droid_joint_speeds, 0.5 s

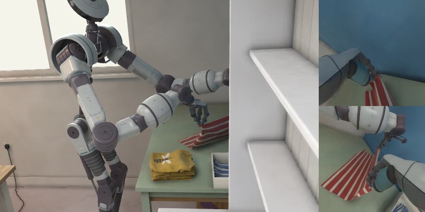R joints 47 35 -45 109 51 -65 0, 646 -34 953, 7 8 -99, 63 77 11, 0, tips 20 53 151, 36 60 153, 6 65 153. L joints 57 11 -24 67 -17 -86 63, 911 277 951, 10 13 -99, -63 -76 -16, 0, tips 22 -52 152, 32 -67 154, 5 -64 152. Torso joints 550. Base. Camera 907 -1690 1685, -26 90 -35, 96 26 -7

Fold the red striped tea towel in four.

[-0.05, -0.04, -0.05, -0.02, -0.10, 0.04, 0.01, 1.00, 0.000, 0.000, 0.000, 0.000, 0.000, 0.000, 0.000, 0.000, 0.000, -0.04, 0.01, 0.04, -0.04, 0.04, 0.06, 0.00, 1.00, 0.000, 0.000, 0.000, 0.000, 0.000, 0.000, 0.000, 0.000, 0.000, 0.000, 0.000, 0.000, 0.000]
